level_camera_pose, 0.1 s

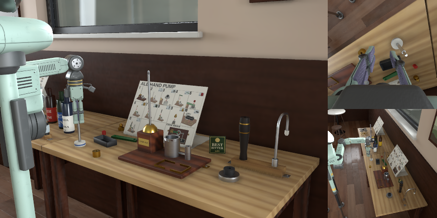R -391 369 1438, 0 100 0, -37 0 93, 40. Base. Camera 522, 0 23 97, 100 2 0
R402592610500600500463500593040 B500500500

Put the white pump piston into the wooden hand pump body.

R401585614500600500463500593044
